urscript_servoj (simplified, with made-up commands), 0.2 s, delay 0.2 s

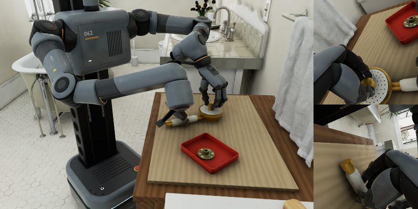R joints 60 20 -36 69 105 -100 -119, 552 53 33, 5 54 -84, -96 27 12, 15, tips 17 26 123, 25 59 125, 6 56 124, -14 43 56. L joints 60 67 -64 121 46 -75 77, 592 153 72, 0 0 -100, -100 -8 0, 15, tips 16 -30 123, 25 -62 124, 6 -62 124, -13 -41 58. Torso joints 511. Camera 1071 -498 490, -68 56 -47, 64 77 -1
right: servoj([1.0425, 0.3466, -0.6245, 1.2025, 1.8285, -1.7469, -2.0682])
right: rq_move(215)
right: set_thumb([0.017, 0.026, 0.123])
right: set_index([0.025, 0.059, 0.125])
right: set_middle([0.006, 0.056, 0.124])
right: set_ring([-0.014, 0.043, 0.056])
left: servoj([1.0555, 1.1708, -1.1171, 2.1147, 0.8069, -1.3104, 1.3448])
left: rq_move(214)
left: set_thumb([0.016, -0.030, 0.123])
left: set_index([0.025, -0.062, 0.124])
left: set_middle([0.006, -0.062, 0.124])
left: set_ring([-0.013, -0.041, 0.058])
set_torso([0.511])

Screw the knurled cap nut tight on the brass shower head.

right: servoj([1.0428, 0.3452, -0.6252, 1.1978, 1.8268, -1.7460, -2.0696])
right: rq_move(254)
right: set_thumb([0.022, 0.056, 0.113])
right: set_index([0.024, 0.045, 0.119])
right: set_middle([0.006, 0.041, 0.116])
right: set_ring([-0.013, 0.043, 0.056])
left: servoj([1.0506, 1.1790, -1.1133, 2.1152, 0.8124, -1.2868, 1.3174])
left: rq_move(253)
left: set_thumb([0.021, -0.064, 0.108])
left: set_index([0.023, -0.042, 0.117])
left: set_middle([0.006, -0.046, 0.116])
left: set_ring([-0.013, -0.041, 0.057])
